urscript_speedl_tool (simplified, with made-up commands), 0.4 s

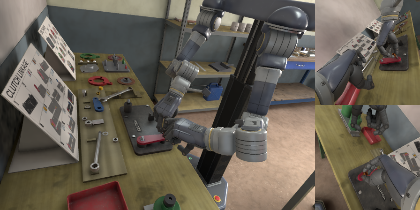R 100 456 587, 0 100 0, -58 0 -82, 6, tips 16 36 125, 24 58 125, 6 57 125, -10 43 56, -22 42 51. L 104 399 455, -38 88 27, 73 47 -50, 28, tips 16 -17 107, 16 -76 107, 6 -43 74, -10 -40 66, -21 -39 60. Base. Camera 527, 8 51 85, 99 -15 0

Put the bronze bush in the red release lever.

right: speedl(in_tool([0.002, -0.002, 0.002, 0.00, 0.00, 0.00]), a=5)
right: rq_move(255)
right: set_thumb([0.000, 0.000, 0.000])
right: set_index([0.000, 0.000, 0.000])
right: set_middle([0.000, 0.000, 0.000])
right: set_ring([0.000, 0.000, 0.000])
right: set_little([0.000, 0.000, 0.000])
left: speedl(in_tool([0.000, 0.000, 0.000, 0.00, 0.00, 0.00]), a=5)
left: rq_move(179)
left: set_thumb([0.000, 0.000, 0.000])
left: set_index([0.000, 0.000, 0.000])
left: set_middle([0.000, 0.000, 0.000])
left: set_ring([0.000, 0.000, 0.000])
left: set_little([0.000, 0.000, 0.000])
set_base([0.000, 0.000, 0.000])
